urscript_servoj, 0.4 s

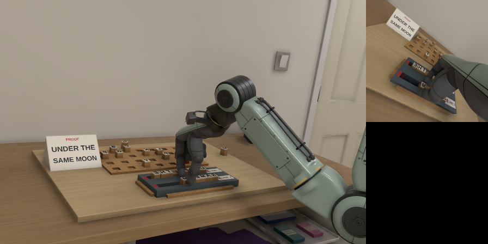R joints -21 -3 131 -18 -95 24, 491 112 57, 0 0 -100, 99 -17 0, 12, tips 19 33 148, 21 76 150, 8 54 77, -13 50 69. Torso joints 661. Camera -211 729 398, 75 -62 -22, -61 -78 12
servoj([-0.3748, -0.0567, 2.2899, -0.3162, -1.6511, 0.4237])
rq_move(228)
set_thumb([0.019, 0.033, 0.148])
set_index([0.021, 0.076, 0.150])
set_middle([0.008, 0.054, 0.077])
set_ring([-0.013, 0.050, 0.069])
set_torso([0.661])

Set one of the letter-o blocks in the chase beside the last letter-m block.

servoj([-0.1974, 0.0059, 2.2935, -0.1963, -1.6794, 0.2458])
rq_move(220)
set_thumb([0.019, 0.031, 0.148])
set_index([0.020, 0.081, 0.150])
set_middle([0.008, 0.052, 0.087])
set_ring([-0.013, 0.049, 0.078])
